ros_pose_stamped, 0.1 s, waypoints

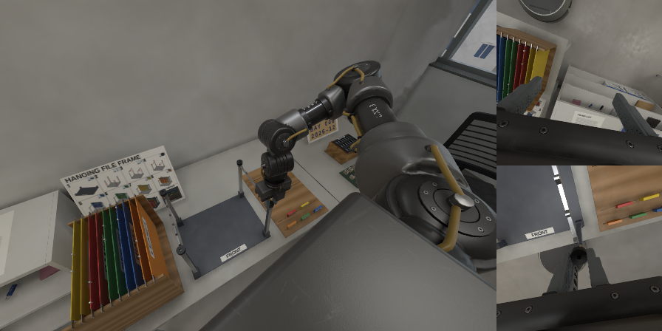R 356 -342 276, 0 0 -100, -17 -98 0, 24. L 409 442 536, 0 0 -100, 0 100 0, 110. Base. Head -38 47. Camera 113 -49 870, 54 -42 -73, -62 -79 0
right_pose: {position: {x: 0.3561, y: -0.3425, z: 0.2756}, orientation: {x: -0.996, y: 0.088, z: 0.002, w: 0.000}}
right_gripper: {position: 0.0240}
left_pose: {position: {x: 0.4087, y: 0.4419, z: 0.5358}, orientation: {x: 0.000, y: 1.000, z: 0.000, w: 0.000}}
left_gripper: {position: 0.1100}
base: {forward: 0.0000, left: 0.0000, turn_left: 0.000}
head: {pan: -0.664, tilt: 0.820}

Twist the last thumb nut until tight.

right_pose: {position: {x: 0.3563, y: -0.3428, z: 0.2757}, orientation: {x: -0.939, y: 0.343, z: 0.002, w: 0.001}}
right_gripper: {position: 0.0141}
left_pose: {position: {x: 0.4088, y: 0.4417, z: 0.5352}, orientation: {x: 0.000, y: 1.000, z: 0.000, w: 0.000}}
base: {forward: 0.0002, left: 0.0000, turn_left: -0.001}
head: {pan: -0.655, tilt: 0.821}
